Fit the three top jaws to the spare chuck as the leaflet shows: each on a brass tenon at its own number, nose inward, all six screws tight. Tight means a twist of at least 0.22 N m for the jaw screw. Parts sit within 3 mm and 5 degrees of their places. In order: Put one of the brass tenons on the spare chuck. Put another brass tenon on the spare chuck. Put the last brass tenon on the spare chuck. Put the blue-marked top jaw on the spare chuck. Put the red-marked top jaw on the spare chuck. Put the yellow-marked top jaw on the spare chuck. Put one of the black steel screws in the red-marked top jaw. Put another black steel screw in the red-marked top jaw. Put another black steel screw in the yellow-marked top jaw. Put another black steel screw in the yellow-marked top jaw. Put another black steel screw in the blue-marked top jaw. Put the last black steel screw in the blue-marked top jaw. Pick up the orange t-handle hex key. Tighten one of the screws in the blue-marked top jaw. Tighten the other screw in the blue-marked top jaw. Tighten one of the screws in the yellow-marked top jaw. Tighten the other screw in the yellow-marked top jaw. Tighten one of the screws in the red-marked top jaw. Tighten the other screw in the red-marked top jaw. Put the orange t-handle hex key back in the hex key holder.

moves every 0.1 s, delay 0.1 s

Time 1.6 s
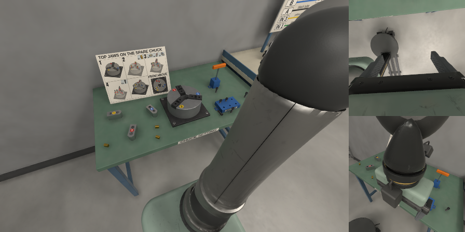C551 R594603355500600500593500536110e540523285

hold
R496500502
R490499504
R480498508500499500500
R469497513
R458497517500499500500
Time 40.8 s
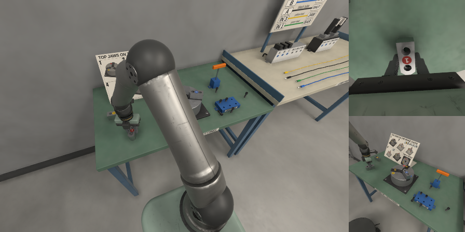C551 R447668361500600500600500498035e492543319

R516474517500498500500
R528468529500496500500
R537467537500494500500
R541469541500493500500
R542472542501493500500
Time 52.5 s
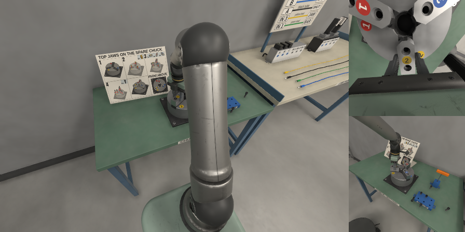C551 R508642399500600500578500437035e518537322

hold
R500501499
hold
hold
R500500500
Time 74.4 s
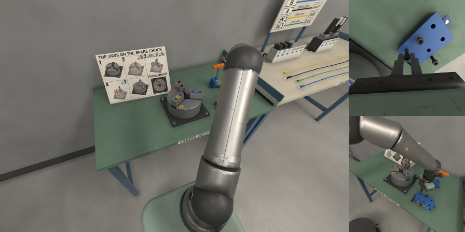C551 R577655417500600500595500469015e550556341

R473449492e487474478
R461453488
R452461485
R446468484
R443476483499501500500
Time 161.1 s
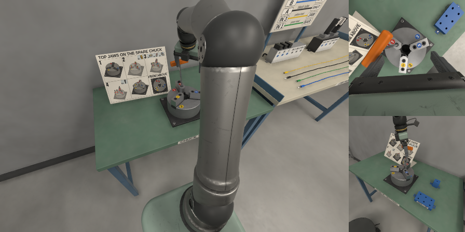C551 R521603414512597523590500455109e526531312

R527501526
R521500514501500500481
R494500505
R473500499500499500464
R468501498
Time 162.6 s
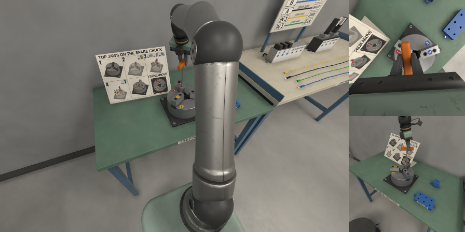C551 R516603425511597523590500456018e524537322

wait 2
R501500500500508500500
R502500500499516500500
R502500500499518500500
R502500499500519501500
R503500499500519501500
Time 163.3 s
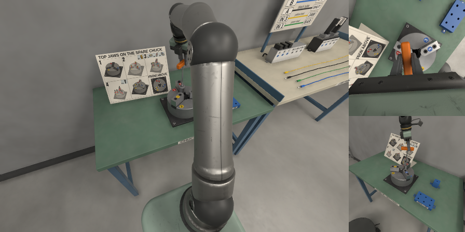C551 R516603425515597519579500438018e522538324

R503499499499518500500
R502499499499512500500
R501499499500506500500
hold
hold
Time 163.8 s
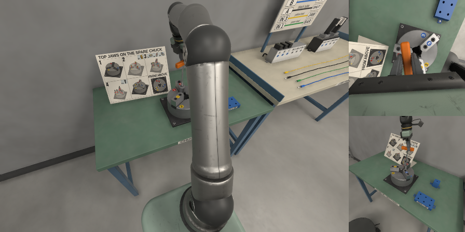C551 R517603424518597516566500425019e520540326

R501499500500496499500
R501499500500492499500
R500495500500493500500
R499491502500495500500
R495487509500486499500
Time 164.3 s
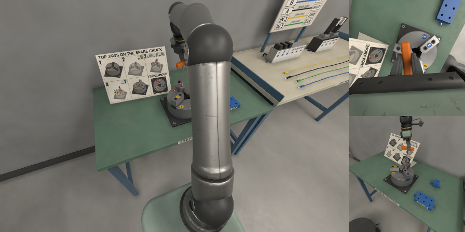C551 R517602425516597517571500430019e521539325

R491486517500474500500
R489490522500466500500
R488497523500464500500
R491504515500476500500
R497507506500490500500
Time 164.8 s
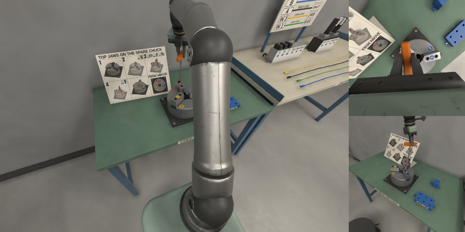C551 R512597434507597523596500472018e524543331

R499504501
hold
hold
R500500499
hold
hold
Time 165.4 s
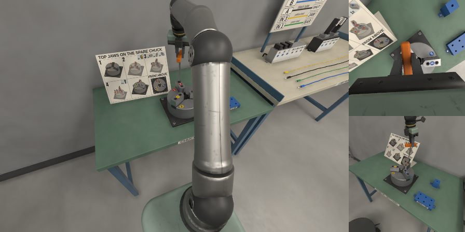C551 R511599435505597523598500480018e524544332

R500500500
R500501500
R500503500
R500504500
R500504500500500501500
R500505500
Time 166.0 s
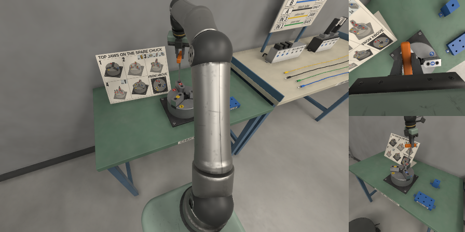C551 R512600435505597523598500480018e524544332

R500506500
hold
hold
R500502501
R499498501
R499497500
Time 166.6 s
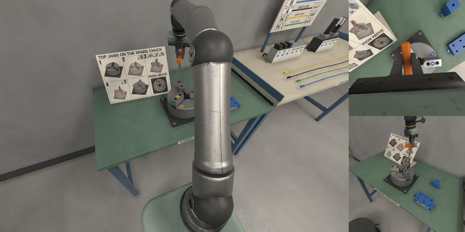C551 R512600435504597523598500480018e525544332

hold
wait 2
R501500501
R501501501500500499500
R500503501
R499503500
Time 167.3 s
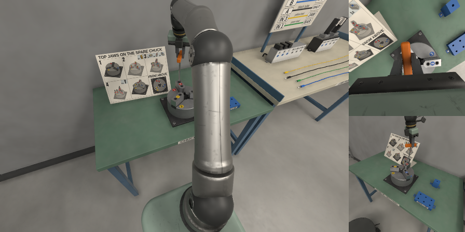C551 R512600435505597523598500480018e524544333

R500504500
R501504500
hold
hold
hold
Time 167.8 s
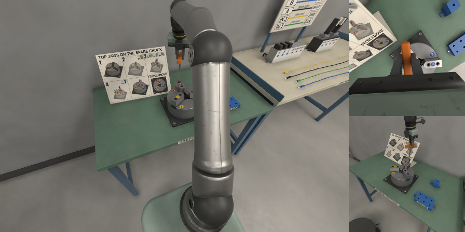C551 R512602435505597523598500480018e524545333

R500500500500500500540
R500500500500500500540
R500500500500500500540
R500500500500500500540
R500500500500500500540
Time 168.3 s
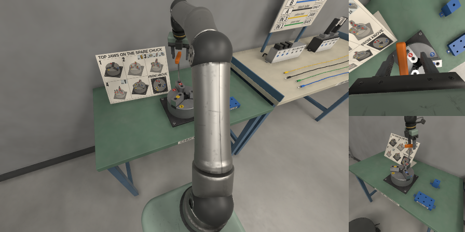C551 R512602436505597523598500480075e524545333

R500500500500500500519
hold
hold
R509500502501500500500
R526500506502500499500
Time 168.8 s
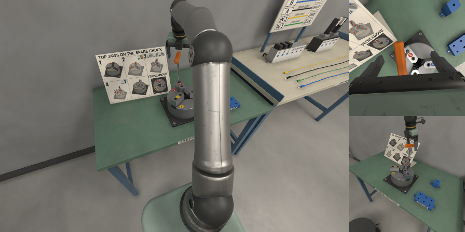C551 R512602436505597523598500480110e525545333

R539500507
R542501505501500500500
R537500494
R529500477
R514499467
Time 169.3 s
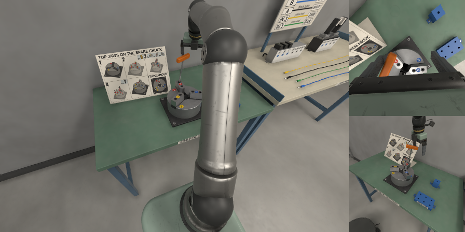C551 R531602435505597525598500480110e532543331

R495499464
R477500472
R466500487
R465501506e492505509
R472501524
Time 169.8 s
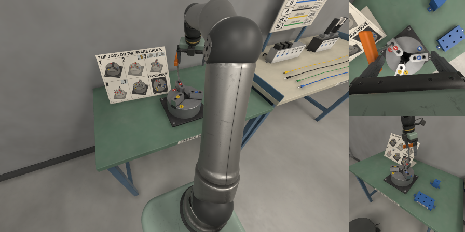C551 R523602423505596526598500480109e530534318

R488501534
R506501536
R524501526
R536500511
R535499492
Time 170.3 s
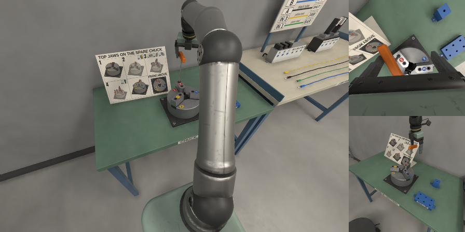C551 R525602437505597525598500480110e530544332

R527500475
R510500466
R491500464
R474500475
R464500491
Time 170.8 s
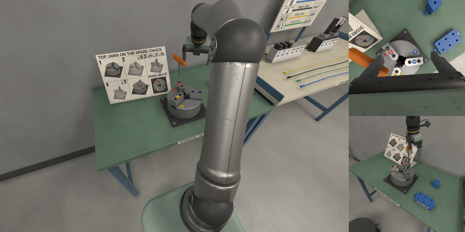C551 R528602423505596526598500480110e532534318

R465501510
R475501526
R492500535
R511501535
R527501524
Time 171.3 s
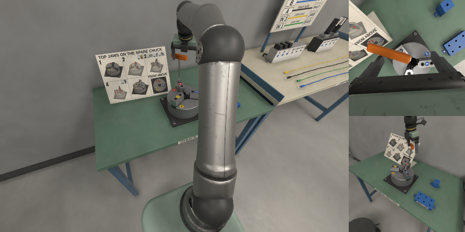C551 R519602434505597525598500480110e528540327

R537501507
R534500488
R524499472
R506499465
R486500466
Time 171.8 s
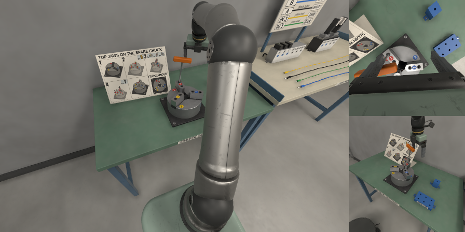C551 R534603430505597526598500480110e534540327

R471500478
R464500495
R468501514
R478501529e495519530
R496501535
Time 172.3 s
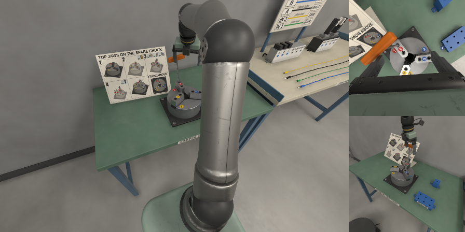C551 R519603427505597526598500480109e529535321

R516501533
R529500520
R537500503
R532500485
R520500469
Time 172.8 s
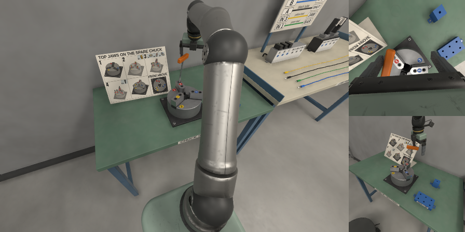C551 R531603436505597525598500480110e532544332

R502500464
R483499467
R469500482
R463500500
R469501518
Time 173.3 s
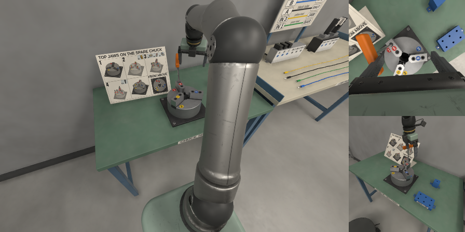C551 R524603422505596526598500480109e532534318

R481502532
R500501536
R520501531
R519500519504500499480
R500500506512500498500
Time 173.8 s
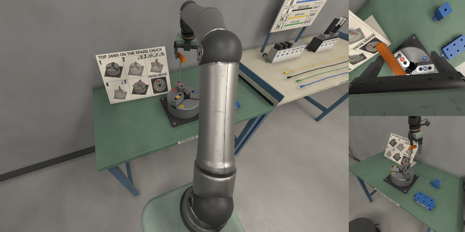C551 R523603438506596526598500480110e529544332

R484499497518500497500
R480498494519500496500
R480499495519500496465
R479499495519500496500
R485499495514500497500
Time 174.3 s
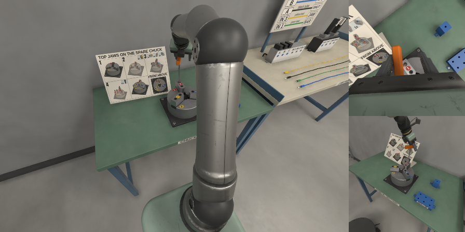C551 R515603437511582555598500480054e525535319

R493500498507500499500
R499500500
hold
R500499500499500500460
R500500500499500500460
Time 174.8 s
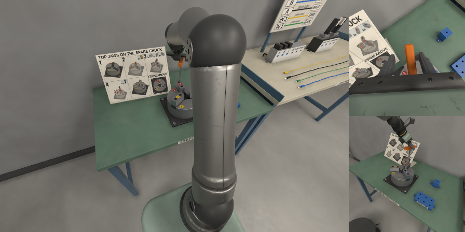C551 R512603436513576563598500480051e521532314

R500501500500500500465
hold
R500501500
hold
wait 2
R502501501499508500500
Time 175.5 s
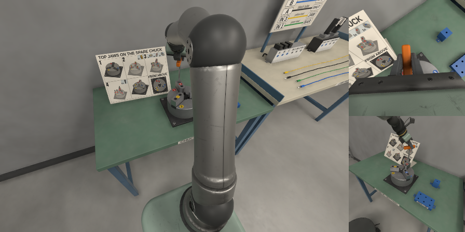C551 R512603436513576563598500480019e521532314

R503501502498515501500e491506510
R504501502497518501500
R505500502498519501500
R505500501498520501500
R505500501498519501500
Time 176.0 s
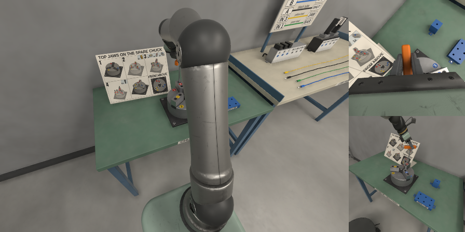C551 R514603437529580553587500452019e516536319

R503500500499513500500
hold
hold
hold
R501499501501497500500
R500499501501492500500
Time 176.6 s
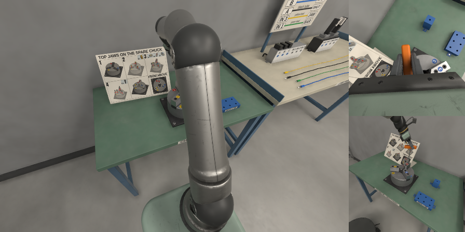C551 R514603437533581549583500444019e514537322

R499497501500493499500
R500493501
R506489503500500500500
R515486506501502500500
R530490515500505500500
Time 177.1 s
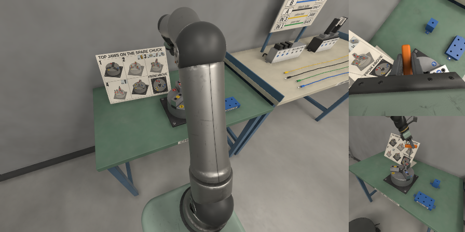C551 R515600438529580552587500450019e516536320

R546497524500508500500
R557505528500509500500
R559509528500510500500
R558513528501511500500
R557516528501511500500
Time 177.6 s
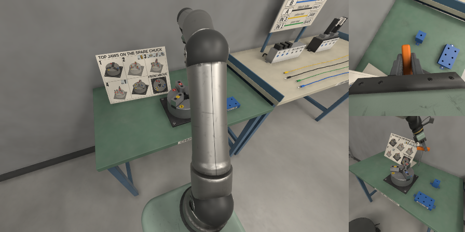C551 R540600450537581546578500438019e522545333

R556518527500511499500
R555520526500510499500
R549522524501508500500
R543521521501507500500
R534520516500506499500
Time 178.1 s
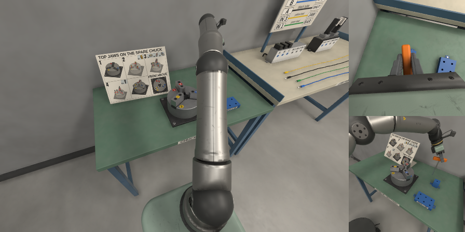C551 R570610464545581539565500424019e533567352

R524520510500504499500
R513515505
R506510504
R501505503
hold
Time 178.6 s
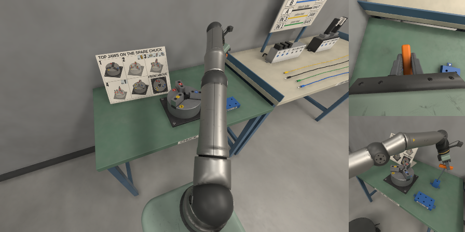C551 R582620470548580536560500420019e541588361

hold
hold
R500500500
R500500500
R500502500500501501500
R500505500
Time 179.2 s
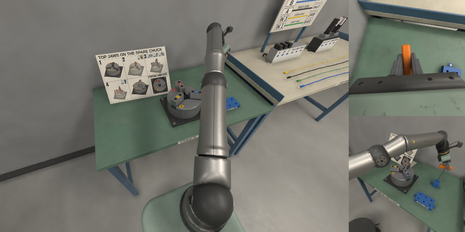C551 R582620470548580536560500420019e541589361

R500508501
R500506500
hold
R500507501
hold
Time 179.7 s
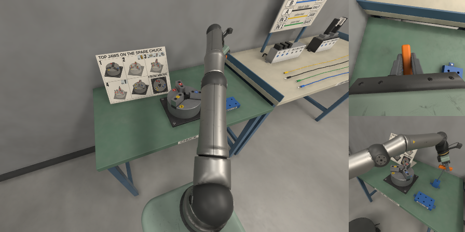C551 R582622470548580536559501420019e541588361

hold
R500501501
R500497501
R500496500
hold
